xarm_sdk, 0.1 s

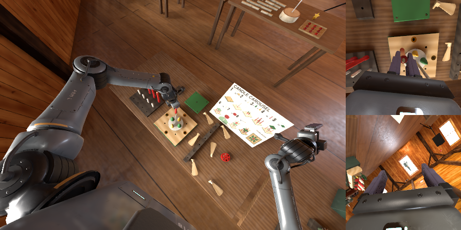R 620 -486 397, 73 -61 -31, 68 56 48, 94. L 534 188 179, 22 -14 -97, -52 -85 0, 19. Base. Head 30 69. Camera 208 28 918, 31 18 -93, 50 -87 0
right.set_servo_cartesian([619.6, -486.3, 397.0, 123.0, 55.3, 78.0])
right.set_gripper_position(850)
left.set_servo_cartesian([533.7, 188.1, 179.0, -180.0, -15.1, -31.5])
left.set_gripper_position(168)
base.move(0.0, 0.0, 0.0)
head.move(30.0, 68.8)

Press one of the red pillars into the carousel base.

left.set_servo_cartesian([534.2, 187.2, 174.5, -180.0, -15.1, -31.5])
left.set_gripper_position(1)
